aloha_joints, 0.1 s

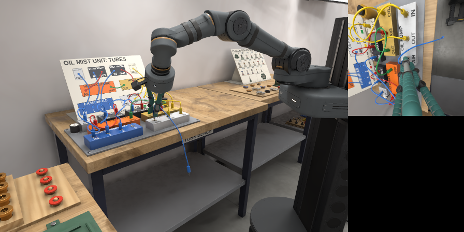R joints -36 13 58 52 -56 86 107, 698 146 907, 18 -46 -87, -96 10 -25, 15. Torso joints 715. Base. Camera 566 995 1184, 6 -94 -33, -100 -7 0
[-0.620, 0.226, 1.020, 0.909, -0.980, 1.504, 1.869, 0.12, 0.715, 0.000, 0.000, 0.000]

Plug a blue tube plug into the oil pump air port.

[-0.625, 0.234, 1.024, 0.927, -0.972, 1.477, 1.888, 0.00, 0.715, 0.000, 0.000, 0.000]
